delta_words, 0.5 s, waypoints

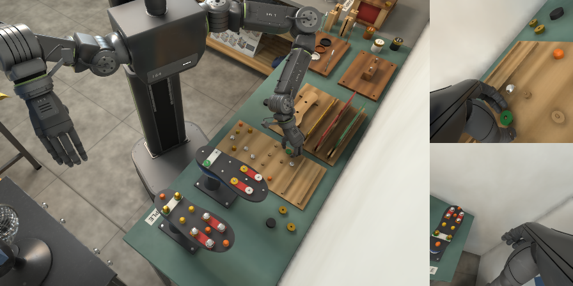R -284 538 362, 0 100 0, 52 0 -85, 81, tips 13 -10 103, 18 89 104, 3 90 105, -11 90 102, -24 88 86. L 296 991 629, 0 100 0, -66 0 75, 31, tips 12 -18 105, 20 -61 105, 5 -61 105, -8 -34 56, -18 -32 50. Base. Camera 1015, 1 83 55, 100 -2 0

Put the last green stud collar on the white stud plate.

R right 0 tipaway 0 L right 0 tipaway 0 close 13t500493500i500507500m500507500r500500499l500500500 B500500500
